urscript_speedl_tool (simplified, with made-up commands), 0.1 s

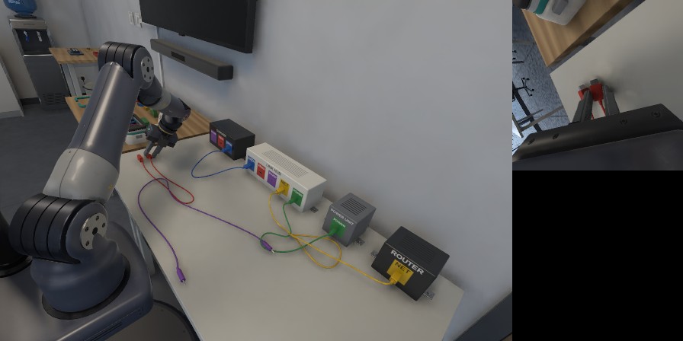R -374 527 860, -55 84 -7, 71 51 48, 22. Base. Camera 550, 5 55 83, 100 -10 0

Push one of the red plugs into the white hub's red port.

speedl(in_tool([-0.006, -0.012, 0.022, -1.07, -0.02, -0.26]), a=5)
rq_move(206)
set_base([0.000, 0.000, 0.00])
